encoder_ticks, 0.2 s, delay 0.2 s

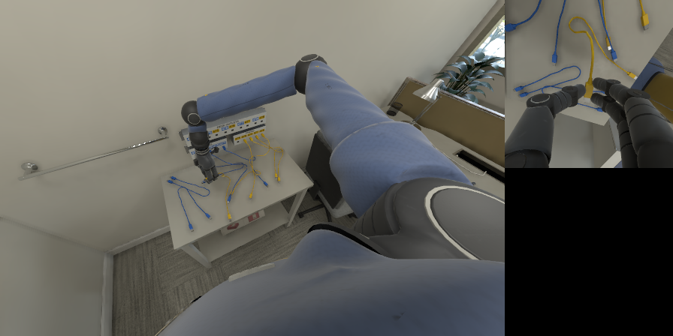R joints 86 30 -103 107 -73 -6 -32, 687 -67 200, -2 7 -100, -95 -30 0, 9, tips 0 -17 176, 15 16 178, -15 14 178. Torso joints 881. Base. Head -27 51. Camera 127 -40 911, 56 -28 -78, -45 -89 0
3029,2392,872,3261,1221,1985,1680,9,0,-17,176,15,16,178,-15,14,178,881,0,0,2048,1742,2628

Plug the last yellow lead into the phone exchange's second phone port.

3089,2460,925,3255,1173,2054,1860,0,0,-5,171,15,6,174,-15,4,174,882,0,0,2048,1742,2628
